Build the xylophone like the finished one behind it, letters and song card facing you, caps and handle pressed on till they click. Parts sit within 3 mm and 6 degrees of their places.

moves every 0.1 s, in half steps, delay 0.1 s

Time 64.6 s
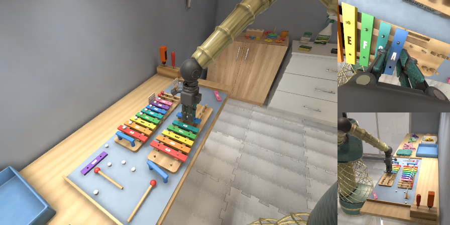C540 R520625391500600500551500586025e611493417

hold
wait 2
R500500497
R503502497
R503506497
R501508499
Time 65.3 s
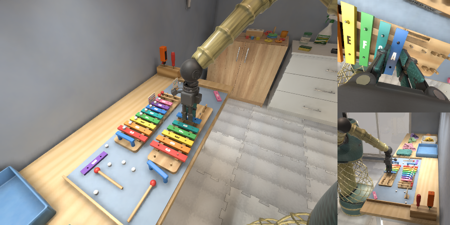C540 R520625391500600500551500586025e611493417

R500510500
R500510500
R500510500
R500510500
R500510500
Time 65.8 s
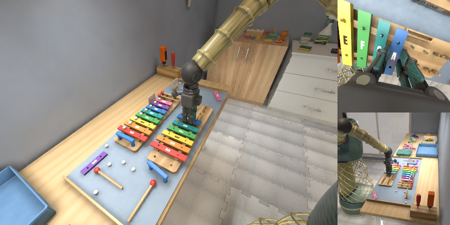C540 R521628391500600500551500586025e610494417

R500498500
hold
hold
hold
hold
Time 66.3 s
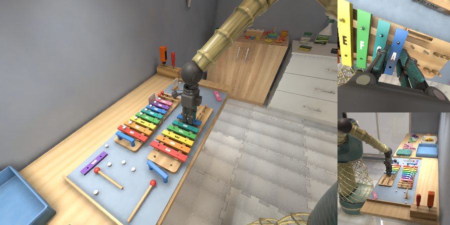C540 R521628391500600500551500586025e609494417

hold
R500496500
R500492500
hold
hold
hold
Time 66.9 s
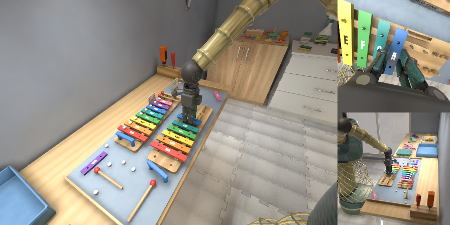C540 R521627391500600500551500586025e610494417

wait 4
R499490499500502500500
R497482497
hold
hold
R500500500
hold
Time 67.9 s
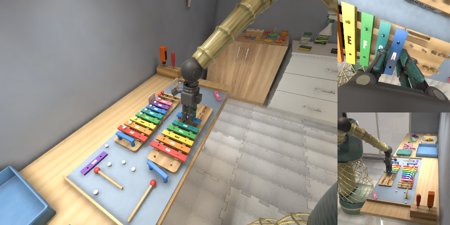C540 R520625391500600500552500586025e611492416

hold
hold
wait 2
R500502500
R500504500
R500508500
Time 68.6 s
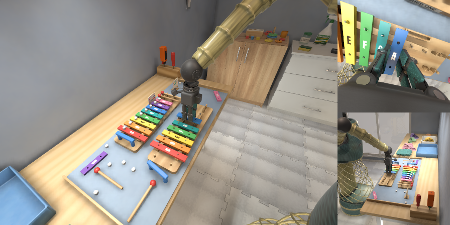C540 R520626391500600500552500586025e611492416

R501510499
R501510499
R499508499
R500508500
R500510500
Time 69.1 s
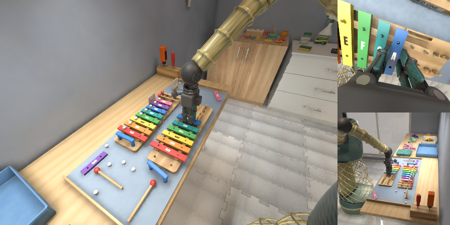C540 R520628391500600500552500586025e609493416

R500510500
R500510500
R501510499
R500506497
hold
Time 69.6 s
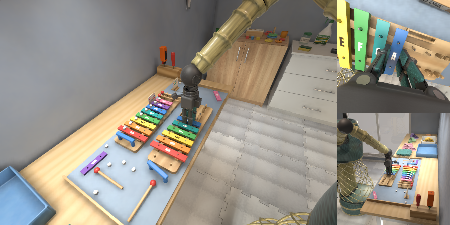C540 R521631391500600500552500586025e608495417

R500500500
hold
hold
R500500500500500500510
R500500500500500500503
R500492500
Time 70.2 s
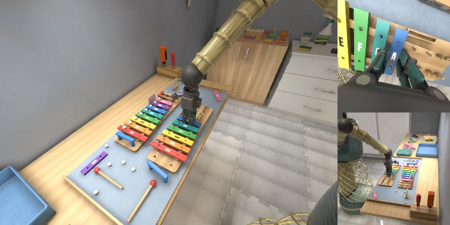C540 R520631391500600500552500586027e608495417

R499480499
R493462496500504500500e513484495
R481448491500510500500e507478490
R457452479500520500512e475478480
R425474466501534499500e431484469
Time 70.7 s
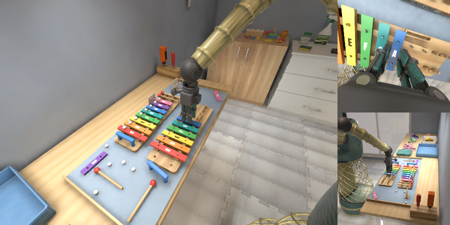C540 R519624391499600500555501584028e610491416

R401494454501544499500
R388500450500550500500
R386500449500552500500
R385498448500552500500e392506440
R385500448501554501500e399510439
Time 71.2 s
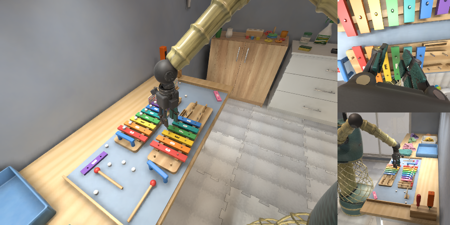C540 R493620379500600500583500555040e584489403

R385502448500554503500
R385500448500552503500
R385500448501552501500
R383500449501554501500
R385500450501554501500e417534428
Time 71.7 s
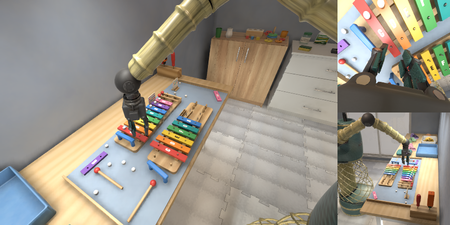C540 R461620365501600500600499508040e557493384

R385500450500552503500
R386504449500552503500
R392518452501550501500
R404542457501544501500
R428552472501532501500
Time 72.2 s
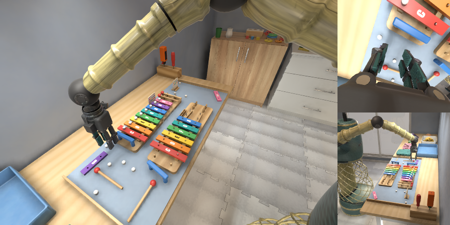C540 R431622350501600500591499460040e534505363

R458544486500520503500
R483526495
R497510500501502501500
hold
R500500503
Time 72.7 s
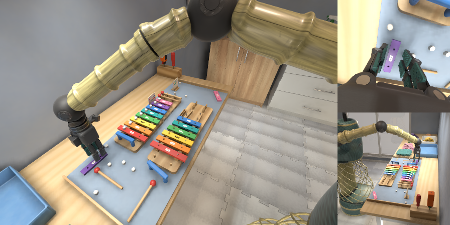C540 R420631345500600500583499445040e526517355

hold
hold
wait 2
R501512501
R500526503
R499534501
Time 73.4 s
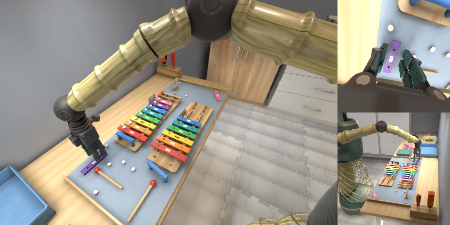C540 R420632346500600500583500445040e526518355

R499530499
R501522499
R500512500501502501500
R500504500
R501502499500500500500
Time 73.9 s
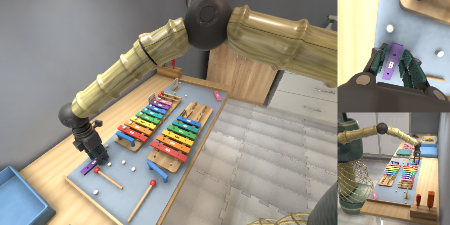C540 R420639346500600500583500444040e524522354

hold
R500500500500500500480
hold
hold
hold
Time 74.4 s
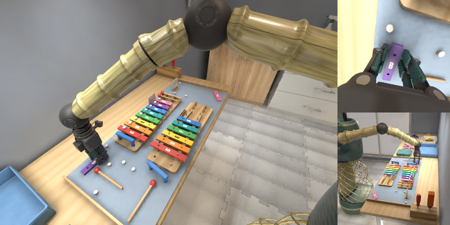C540 R420639346500600500583500444028e524522354

R500500500500500500492
hold
hold
R500486500
R504470501500498500500
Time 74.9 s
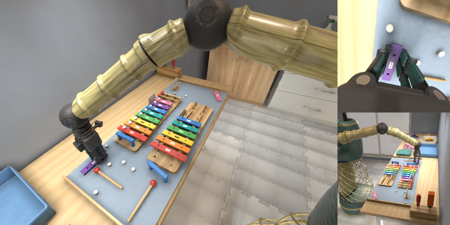C540 R420639346500600500583500444025e524522354

R514440508500494500500e522456520
R532418516500486500500
R559420536497472500500
R590440550499458499500
R608468562499450499500
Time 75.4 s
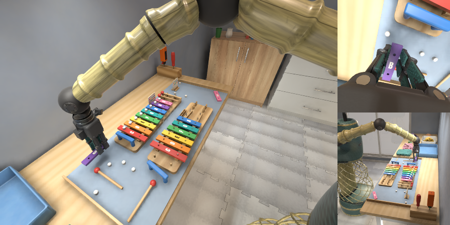C540 R427624350499600501589501454025e532508361

R617488568499446499500e587452592
R620498568499444499500e593466594
R620500568500444497500e594474590
R620500568500446497500
R620500568499444499500
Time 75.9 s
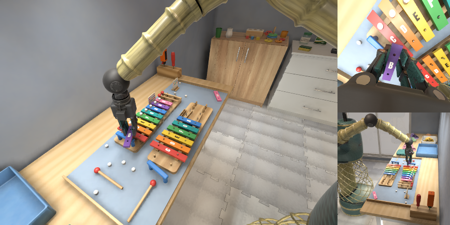C540 R457620368499600500600501502025e556494385

R621500569499444499500
R621502569501444499500e610494575
R617500568501444499500
R618500566500444497500
R620500568499444499500
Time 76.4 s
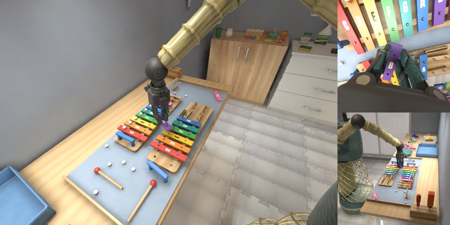C540 R490620386499600500586501552025e585491405

R614504565499448499500e622516556
R595512556501456499500e602522546
R574522541501466499500
R543526524500478497500
R519524509
